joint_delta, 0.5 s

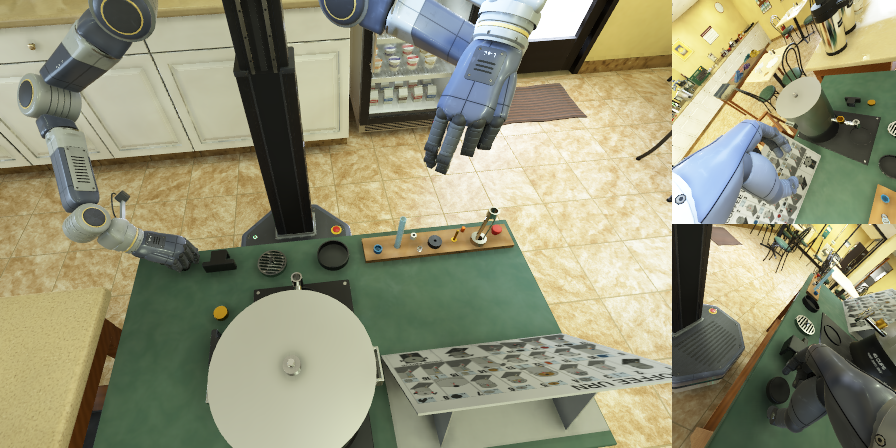R joints 82 53 -115 81 95 -61 -95, 342 -249 29, 0 0 -100, -2 100 0, 34, tips 15 14 124, 15 80 125, 6 44 74, -10 40 66, -21 39 59. L joints 60 78 -42 95 83 -101 -7, 476 294 471, 0 0 -100, -83 56 0, 36, tips 15 -21 124, 24 -72 126, 6 -72 125, -10 -40 66, -21 -39 60. Torso joints 649. Base. Camera 830 113 807, -59 4 -81, 10 100 -2

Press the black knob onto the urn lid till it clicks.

R499496499494498502496492t500505500i500495500m500500499r500500499l500500500 Lt500500500i500500500m500500500r500500500l500500500 B500500500
